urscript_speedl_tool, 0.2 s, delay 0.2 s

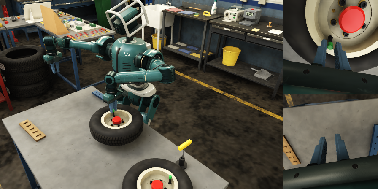R -577 679 1394, 0 100 -1, 65 0 76, 20. L -160 777 1085, 0 100 0, -62 0 -79, 18. Base. Camera 922, 0 53 85, 100 -1 0

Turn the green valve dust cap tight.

speedl(in_tool([0.000, 0.000, 0.000, 0.00, 0.00, 0.00]), a=5) # right
rq_move(210) # right
speedl(in_tool([-0.002, -0.001, 0.000, 0.00, 0.02, -2.14]), a=5) # left
rq_move(214) # left
set_base([0.000, 0.000, 0.00])
